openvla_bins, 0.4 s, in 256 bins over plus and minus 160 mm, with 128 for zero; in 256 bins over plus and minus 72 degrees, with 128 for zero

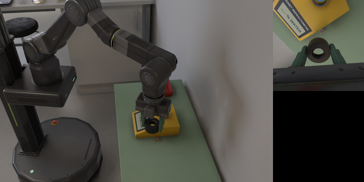R 56 121 972, 0 77 63, 92 24 -30, 53. Camera 1648, 0 -77 -63

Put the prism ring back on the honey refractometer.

162 84 170 128 81 89 97
